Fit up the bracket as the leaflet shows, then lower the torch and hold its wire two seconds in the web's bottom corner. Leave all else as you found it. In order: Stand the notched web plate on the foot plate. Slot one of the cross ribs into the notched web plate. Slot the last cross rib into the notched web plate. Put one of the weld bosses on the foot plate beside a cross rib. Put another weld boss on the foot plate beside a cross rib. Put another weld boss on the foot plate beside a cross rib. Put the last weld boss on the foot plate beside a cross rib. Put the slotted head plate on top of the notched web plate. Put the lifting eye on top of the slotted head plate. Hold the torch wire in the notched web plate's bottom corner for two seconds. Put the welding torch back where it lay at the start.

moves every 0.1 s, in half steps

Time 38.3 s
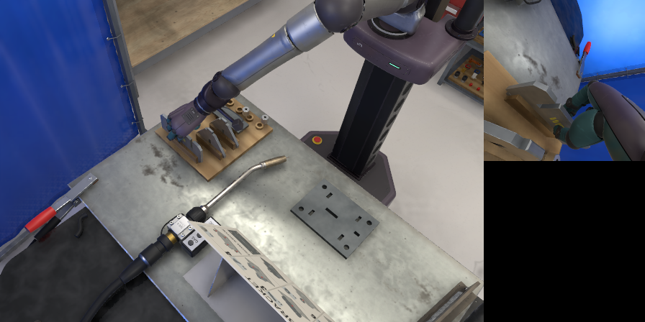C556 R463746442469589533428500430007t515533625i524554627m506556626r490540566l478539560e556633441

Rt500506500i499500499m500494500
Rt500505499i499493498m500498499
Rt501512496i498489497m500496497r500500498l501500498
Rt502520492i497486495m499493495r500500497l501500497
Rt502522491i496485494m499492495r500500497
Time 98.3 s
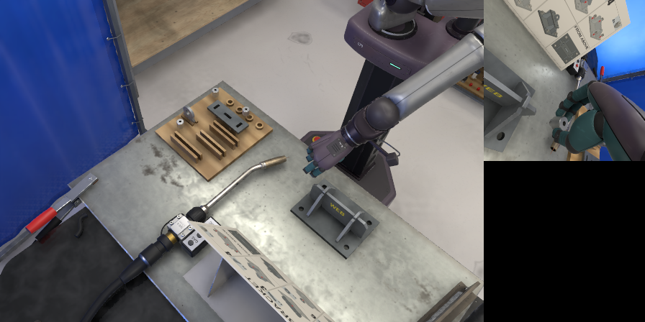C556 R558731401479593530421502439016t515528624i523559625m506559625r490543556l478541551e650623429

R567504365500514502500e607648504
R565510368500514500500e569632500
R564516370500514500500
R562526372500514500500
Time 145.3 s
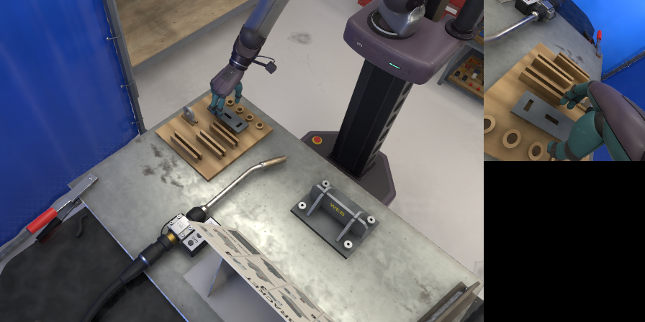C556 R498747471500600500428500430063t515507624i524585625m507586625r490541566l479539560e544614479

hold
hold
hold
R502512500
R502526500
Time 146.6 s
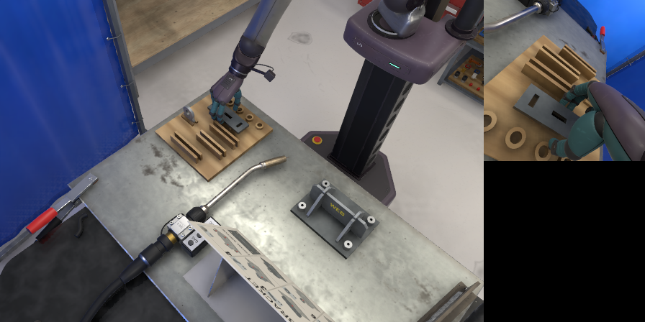C556 R498755471500600500428500431055t515512624i524583626m506582625r490541566l479539560e540620478

hold
Rt500505500
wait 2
Rt500506500i499497500m501497500
Rt501520497i499490499m500490498r500500498l500500498
Rt503534492i498483498m500484496r500500497
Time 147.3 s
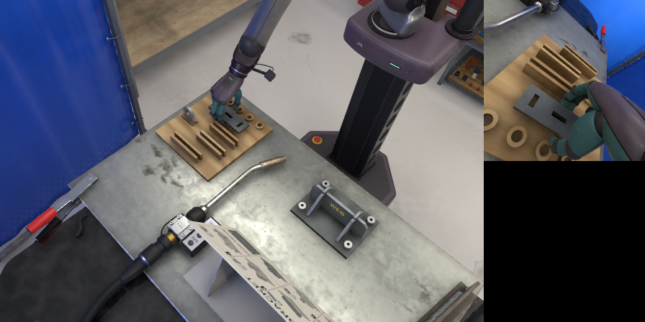C556 R498755471501600501428501431046t515517624i523578625m506578624r490541565l479539559e540620478

Rt503538490i499483498m500484496l501500497
Rt504535489i499482497m500483496r500500497
Rr500500497l501500498
Rt503536489r500500497l500500498
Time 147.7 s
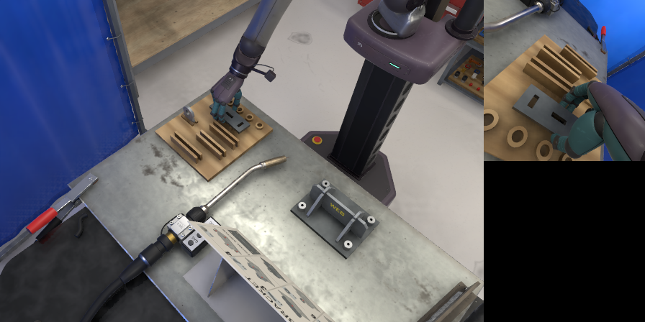C556 R498755471500600500428500431042t515519624i524576625m506576624r490540561l479539556e540620478

R502504498t503536488r500500497l500500498
R502496498l500500498
R502484498r500501497l500501498
R512464486
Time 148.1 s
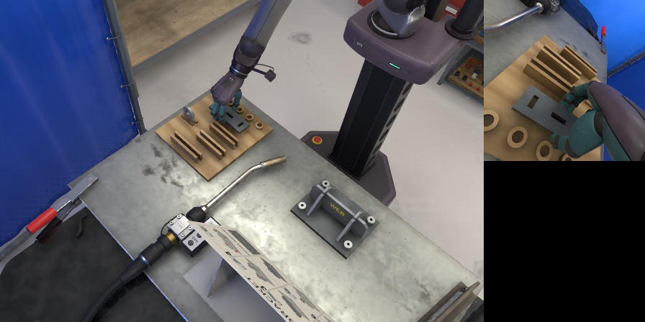C556 R498754471500600500428500430042t515520624i524577625m506576625r490541558l479540553e541620478

R532440464
R556426440r499501499l500501498
R575428418
R586440404
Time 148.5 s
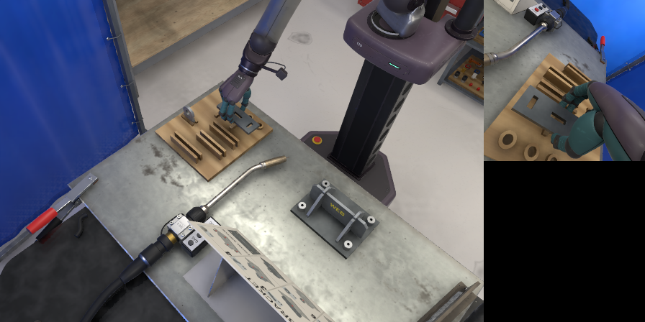C556 R506744461500600500428500431042t514520624i524577625m506577625r490542557l478541551e548610474

R590452398t504535488r500501499
R593460397e580458427
R593464397
R593468395
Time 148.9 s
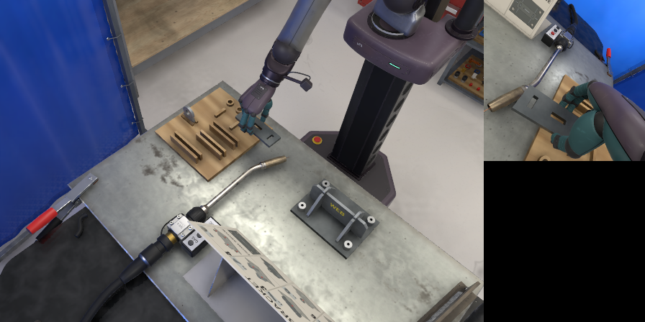C556 R521738444500600500428500430042t515520624i524577625m506577625r490543556l478541551e561603463

R593470395
R595474395
R595474395
R595476395
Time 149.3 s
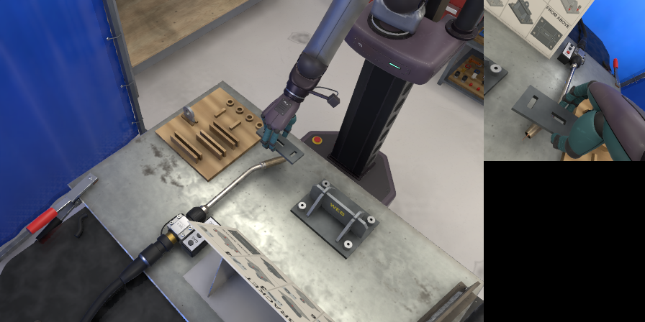C556 R536734427500600500428500431042t515520624i524577625m506577625r490543556l478541551e576599452

R595478395
R595482395
R593484393
R593486395
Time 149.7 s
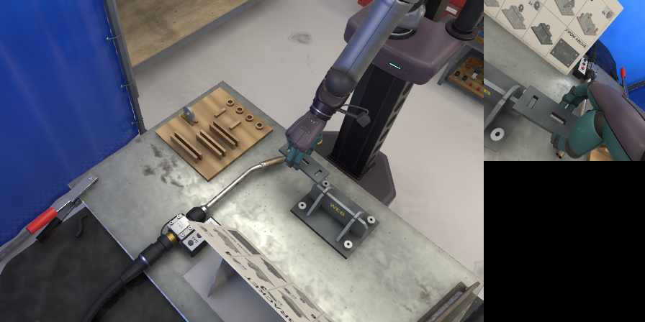C556 R549732412500600500428500431042t515520624i524577625m506577625r490543556l478541551e593597444

R595490395
R595494395
R595502395
R585514406
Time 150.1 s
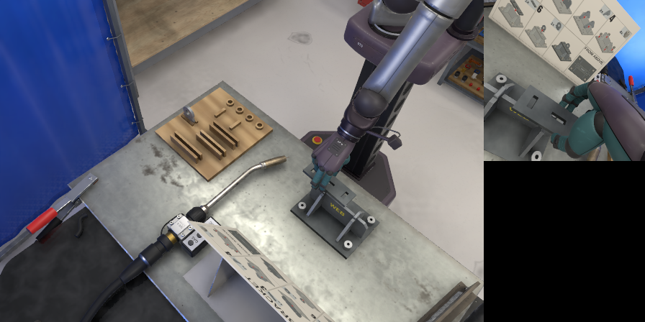C556 R566732393500600500428500431042t515520624i524577625m506577625r490543556l478541551e613600437

R568528425
R544530452
R522522477
hold
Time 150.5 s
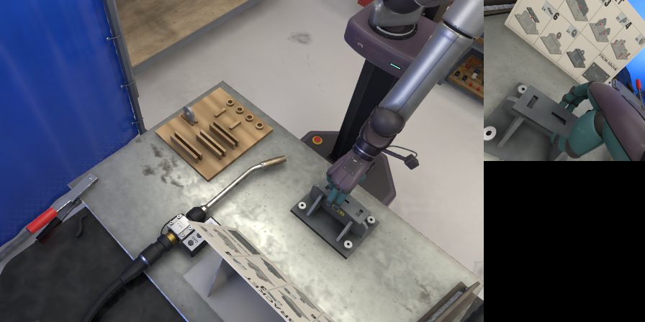C556 R573736385500600501428500430042t515520624i524577625m506577625r490543556l478541551e624607431

hold
hold
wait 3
R497496504
R497496506
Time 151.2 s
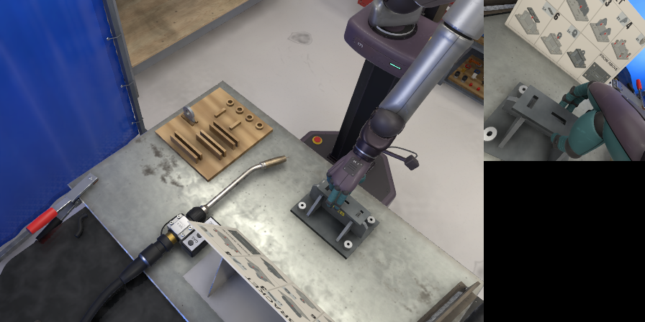C556 R573737385500600500428500430042t515520624i524577625m506577625r490543556l478541551e624608431

hold
Rt505535488i498482496
hold
hold
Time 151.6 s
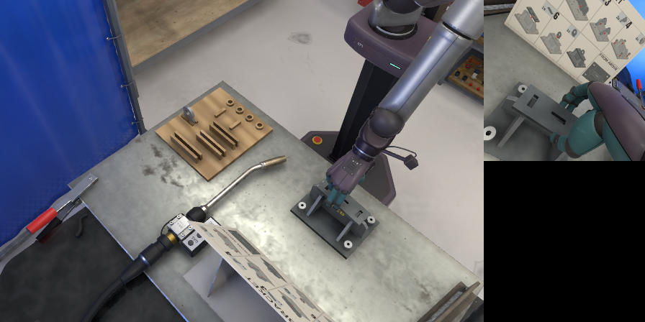C556 R573737385500600500428500430042t516520624i524577625m506576625r490543556l478541551e624607431

R497498504496498497500
R497500506495496495500e469496501
R497502508
R497502506
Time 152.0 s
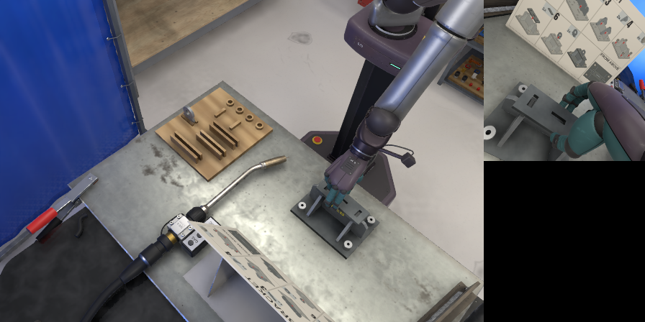C556 R572738385502600498429500429042t516520624i523577625m506576625r490543556l478541551e620607431

R501502504
R500504502
R500504502
R500506502t502535488
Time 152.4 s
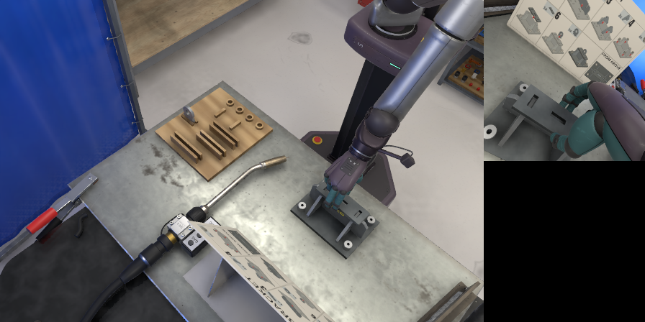C556 R573739385502600498429500429042t516520624i524577625m506576625r490543556l478541551e620608430

hold
hold
hold
hold
R499502504t503527492i499487497m500487496
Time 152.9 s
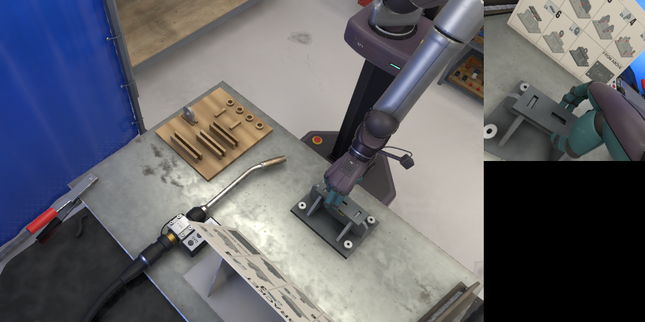C556 R573740385502600498429500429042t515520624i524577625m506577625r490543556l478541551e620608430

R500506502t501509498i500495499m500495499
Rt500499500i500501500m500501500
Rt500497500i500503500m500503500
Rt500496500i500505500m500505500
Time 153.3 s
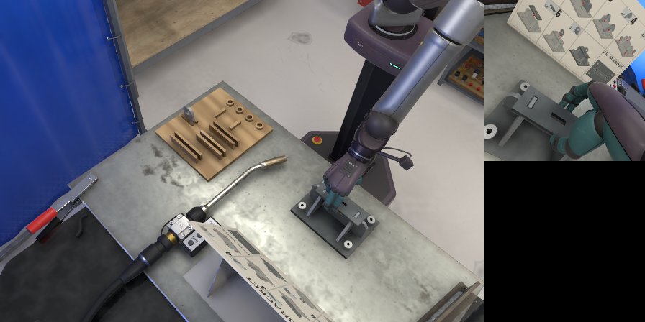C556 R572741385502600498429500429047t515517624i524579625m506578625r490543556l478541551e619609429

Rt500489500i500510500m500510500r500500503l500500503
R499500504t500491500i500505500m500505500r500499504l500499503
Rt500495500r500498507l501498506
R497496506r500499504l500499504
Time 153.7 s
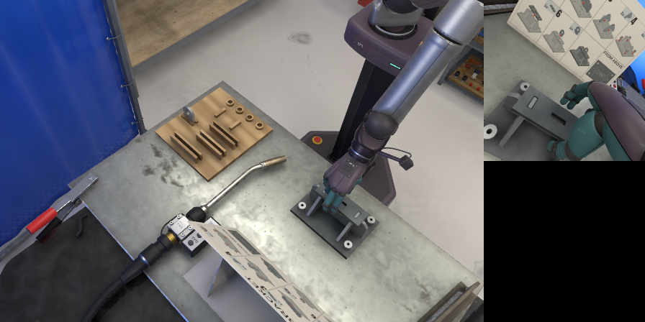C556 R573741385502600498429500429063t515508624i524586625m506586625r490542559l478541554e619609429

R485470516500500502500t500501500i500499500r500500503l500500503
R469440528502500502500t500507500i500495500m500495500r500499504l500500503
R442430550505500505500t500513500i500488500m500488500r500499503
R417440568509500507500t500512500i500488500m500488500
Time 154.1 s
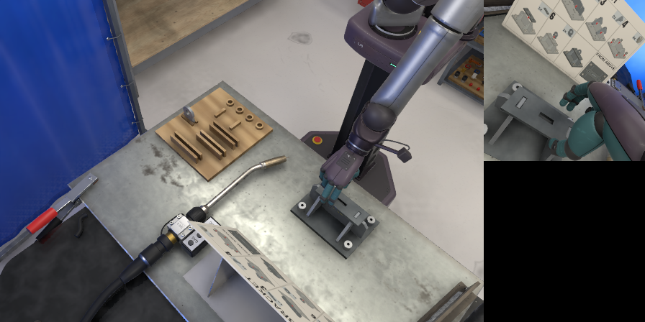C556 R569734388501600499429500429050t515514624i524580625m506580625r490540566l478540559e617604434

R400462582511500510500t501507500i500497500m500497500
R394476587511500510500t500500501i500497500m500497500
R391482589511500510500t500501500
R391486591510500512500t501515497i499490499m500490498r500501498l501500498
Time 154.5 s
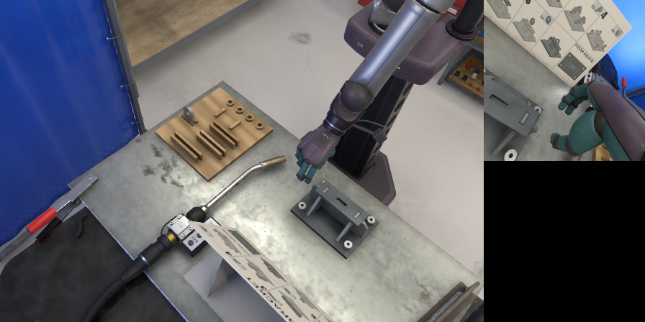C556 R552729401496600505429500429038t515520625i524573625m506573625r490540566l478539559e606598439

R391488591510502512500t500506499i500497500m500498500r500501500l501500500
R391492591510502512500t500498500i500501500m500502500r500500501
R391494591511502510500m500504501
R391496591511500510500
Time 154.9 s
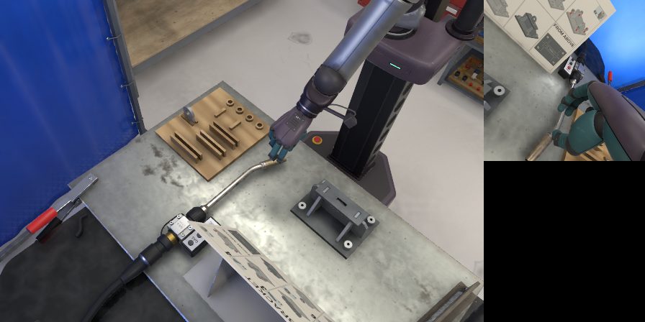C556 R534728416490599511429500430032t515524624i524571625m506571625r490540566l479539559e594597444

R391498591511500510500
R391500589510500512500
R391502589510500512500
R391502589510500512500
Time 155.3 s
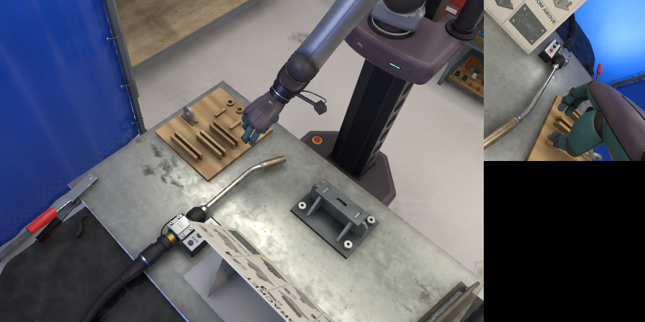C556 R518728428485598516429500430034t515522624i524571625m506572625r490540566l479539559e581598449

R389504590510500512500
R391506591510500512500
R391508591510502512500
R391510589511502510500
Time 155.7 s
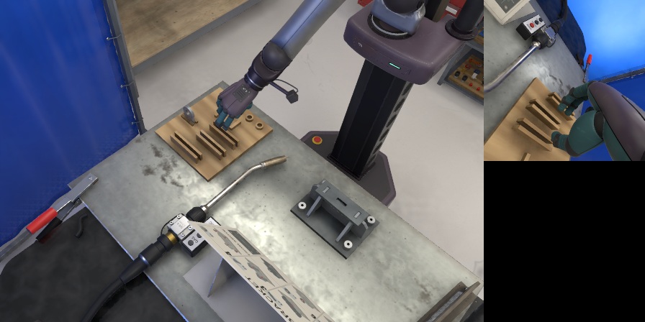C556 R498729444478595522429500430034t515522624i524571625m506572625r490540566l479539559e570601454

R391514589511502510500
R391518589511500510500
R393524589510500512500
R398532584510500512500e434560520
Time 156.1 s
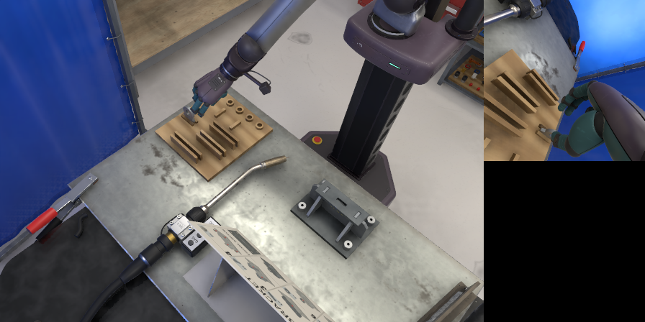C556 R480731458473592528428500430034t515522624i524571625m506572625r490540566l479539559e558607461

R421540567509500509500e445562506
R446542546e458558496
R472532524503500505500e475540492
Re487524492
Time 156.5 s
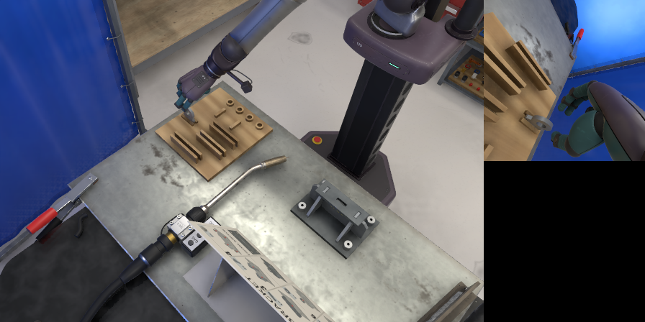C556 R469738467470590531428500430034t515522624i524571625m506572625r490540566l479539559e550616462

R499506504
hold
hold
hold
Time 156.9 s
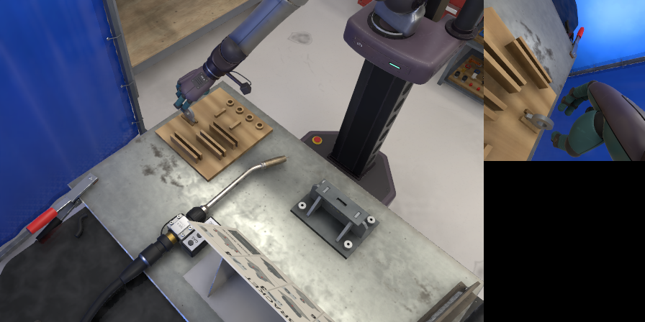C556 R469739467469590532428500430034t515522624i524571625m506572625r490540566l479539559e549617461

hold
hold
R502498500
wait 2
R502520500t500504500i500495500m500495500
R502540500
R502550500t500504500i500495500m500495500
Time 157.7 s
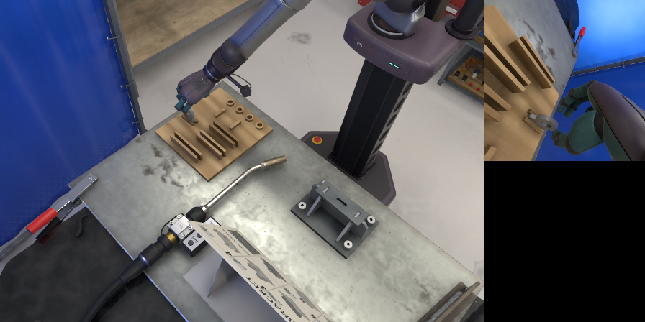C556 R469742467469590532428500430026t515526624i524567625m506567625r490540566l479539559e549619460

R502542500t500503500i500495500m500495500
R502528502t500503500i500495500m500495500
Ri500495500m500495500
Rt500503500i500495500m500495500
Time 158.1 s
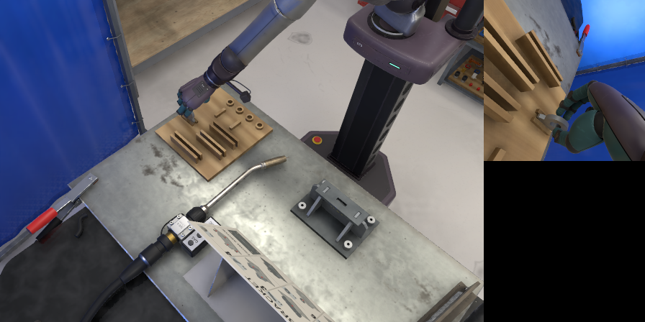C556 R469747467469590532428500430017t515529624i524561625m506561625r490540566l479539559e547624458

R502500500t500503500i500495500m500495500
R502500500t500503500i500495500m500495500
Rt500504500i500495500m500495500
Ri500495500m500495500
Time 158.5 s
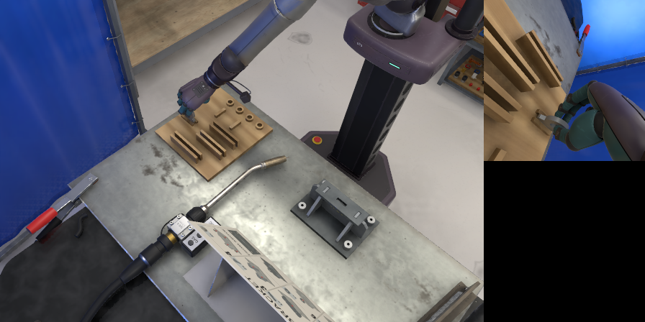C556 R469747467469590532428500430007t516533624i524555626m506555625r490540566l479539559e547625457

Rt499504501i500495500m500495500
Rt500501500i500499500m500499500
Rt500506498i499497498m500498498r500500499l500500499
Rt501510496i499496497m499497497r500500497l500500497
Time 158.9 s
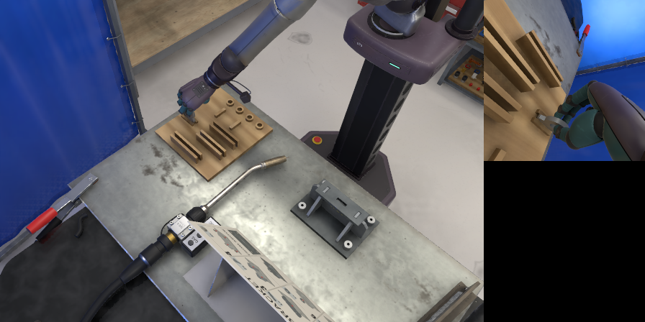C556 R469747467469590532428500430005t515533624i524553625m507553625r490540566l479540559e547625457

Rt501511496i499495497m499496497
Rt501511497i499494498m499495498r500500497l501500497
Rr500500497
Rr500500497l500500498
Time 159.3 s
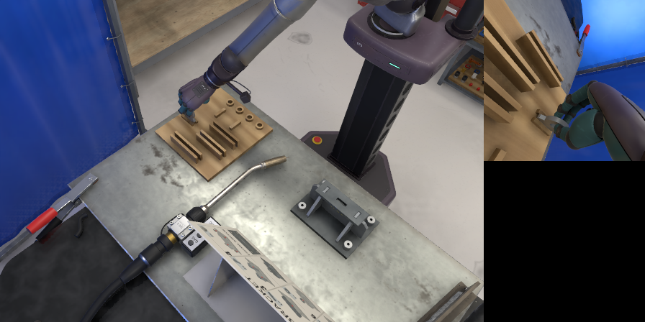C556 R469747467469590532428500430004t515534624i524553625m506553625r490540561l479540555e547625457

Ri498494498r500500497l500500498
R502492500
R502478500r500501497l500501498
R502460500
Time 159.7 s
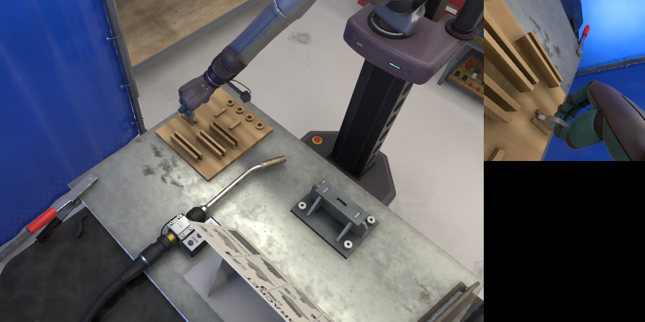C556 R469746467469590532428500430004t515534624i524553625m506553625r490541558l479540553e547624458

R502442502
R502444502r499501499l500501498
R502460502
hold
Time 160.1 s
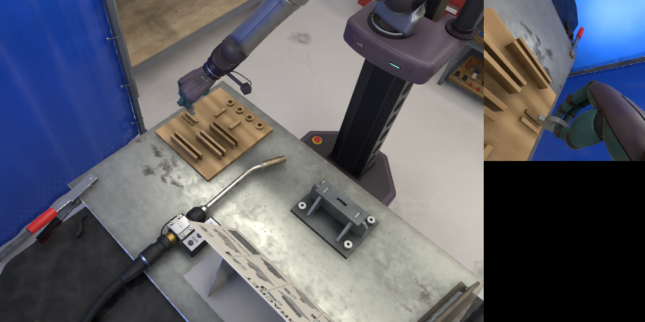C556 R469738467469590532428500430004t515534624i524553625m506553625r490542557l478541551e550617461

Rr500501499
hold
hold
R516474488
R534454475
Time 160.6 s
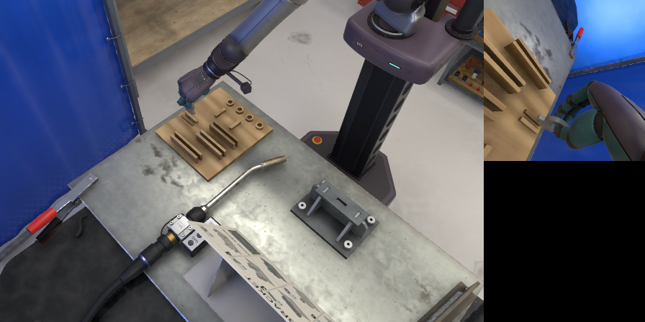C556 R469737467469590532428500430004t515534624i524553625m506553625r490542556l478541551e550616461

R562442451
R585446434
R602456418
R608464413502500500500
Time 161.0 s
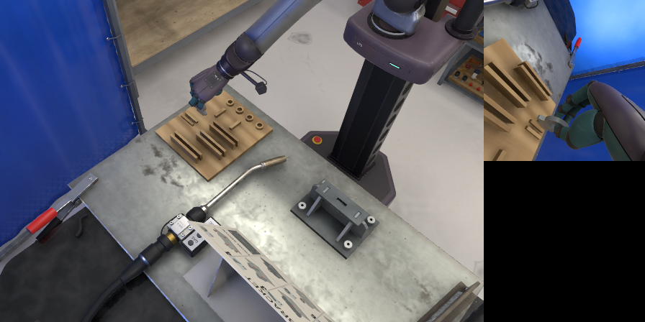C556 R480729457469590532428500430004t515534624i524553625m506553625r490542556l478541551e562608454

R613470412
R613474412
R613476412
R613478412502500500500
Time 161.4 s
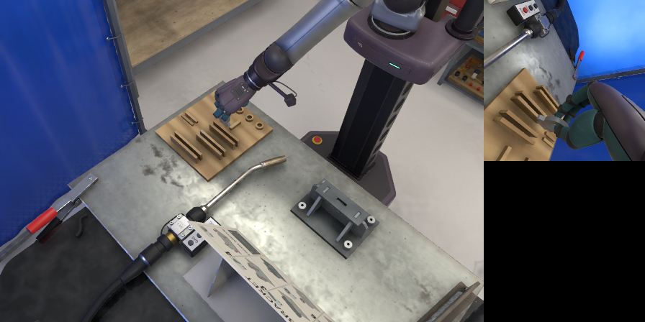C556 R496725445469589532428500430004t515534624i524553625m506553625r490542556l478541551e581604442

R613482410
R615482410
R615484410502500500500
R613486412
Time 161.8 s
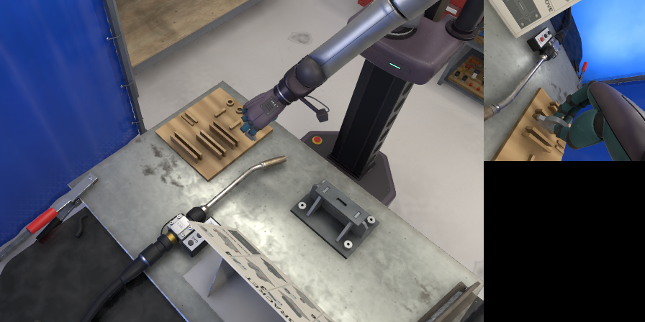C556 R516722428469589533428501430004t515534624i524553625m506553625r490542556l478541551e604604434

R613488412
R613490412
R613490410502500500500
R613492410
